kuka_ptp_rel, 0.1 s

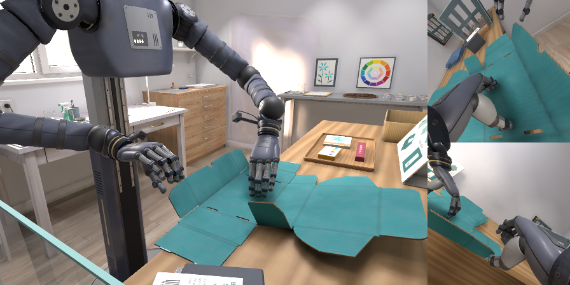R joints -19 48 -50 124 -74 -57 101, 357 -184 932, 66 3 -75, 75 3 66, 52, tips 15 13 124, 21 80 125, 4 80 125, -13 81 122, -27 82 109. L joints 44 31 -73 87 70 -46 -32, 479 38 866, 1 -1 -100, -24 97 -1, 87, tips 15 4 125, 21 -98 126, 3 -99 125, -12 -99 122, -28 -100 105. Torso joints 835. Base. Camera 755 -584 1195, -54 79 -29, 83 56 -2

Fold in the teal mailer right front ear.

R: PTP_REL {A1 1.69, A2 -0.99, A3 0.45, A4 -0.93, A5 1.70, A6 1.08, A7 -1.15}
R: GRIP(51.8)
L: PTP_REL {A1 0.00, A2 0.05, A3 -0.01, A4 0.13, A5 -0.08, A6 -0.01, A7 0.11}
L: GRIP(86.3)
